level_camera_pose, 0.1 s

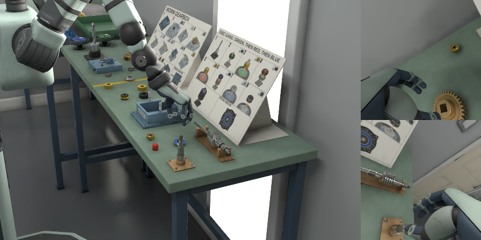R -1 566 1232, -1 100 0, 97 1 -25, 23, tips 12 22 105, 20 57 105, 6 57 105, -8 34 55. L -226 614 2218, 1 100 0, -53 0 -85, 44, tips 12 -11 105, 20 -67 105, 5 -68 105, -9 -34 55. Base. Camera 695, 0 42 91, 100 -1 0
R500641558499600500597501475023t500500500i500500500m500500500r500500500 L443653804501600500447500415044t500500500i500500500m500500500r500500500 B500500500

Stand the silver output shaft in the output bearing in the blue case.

R500643555499600500595501470026t500499500i500501500m500501500 L443653804501600500448500415044
